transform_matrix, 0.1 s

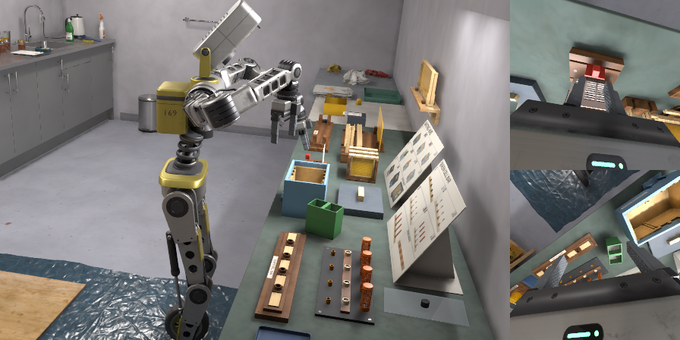R 330 -300 328, 0 0 -100, 49 87 0, 110. L 469 325 109, 33 -6 -94, 17 98 0, 34. Base. Camera 242 -1986 810, 0 94 -34, 100 2 6
right matrix: -0.871 0.492 -0.003 0.330 0.492 0.871 0.000 -0.300 0.003 -0.001 -1.000 0.328; gripper: 0.110
left matrix: -0.927 0.173 0.334 0.469 0.162 0.985 -0.059 0.325 -0.339 -0.001 -0.941 0.109; gripper: 0.034
base: 0.000 0.000 0.000

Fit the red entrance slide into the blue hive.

left matrix: -0.926 0.172 0.336 0.470 0.162 0.985 -0.059 0.326 -0.341 0.000 -0.940 0.106
